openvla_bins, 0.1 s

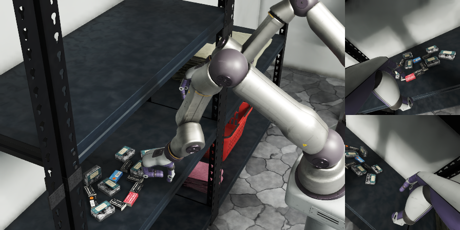R 84 -72 1893, 0 83 56, -94 -19 27, 34, tips 17 13 137, 26 90 139, 6 37 99, -11 31 89. L -49 200 1602, 3 74 67, 96 16 -22, 33, tips 17 -12 137, 26 -87 139, 5 -37 99, -11 -31 89. Camera 1811, 0 -83 -56

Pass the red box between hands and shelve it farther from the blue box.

128 128 128 128 128 128 70 128 125 128 129 131 128 128 128 128 128 127 127 113 134 137 134 125 124 53 128 126 128 128 131 128 128 128 128 128 128 128
